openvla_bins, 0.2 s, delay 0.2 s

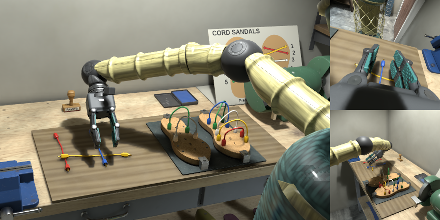R -172 86 1378, 21 87 -44, -95 7 -31, 42. Camera 1652, 8 -89 -46

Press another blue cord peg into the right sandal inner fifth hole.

127 129 128 127 128 128 95
